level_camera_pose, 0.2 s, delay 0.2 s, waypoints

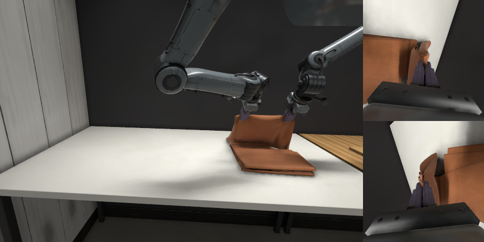R 497 194 824, 3 79 62, -4 62 -79, 7. L 296 193 834, 3 79 62, 4 -62 79, 8. Base. Camera 380, 1 26 97, 100 -2 0
R624548456503579562496562421007 L574548459503579562504438579008 B500500500

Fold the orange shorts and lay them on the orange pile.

R623555445503574567496567426002 L573555448504574567504433574006
